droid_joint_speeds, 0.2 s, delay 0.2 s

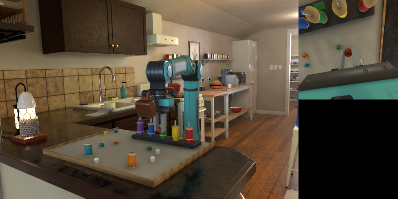R joints -37 -4 98 1 85 14, 490 353 105, 1 0 -100, -39 92 -1, 22. Camera 1010 1173 337, -50 -86 -12, -86 51 -4

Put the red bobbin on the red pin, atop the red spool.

[-0.32, -0.18, 0.02, 0.00, 0.15, 0.33, 1.00]
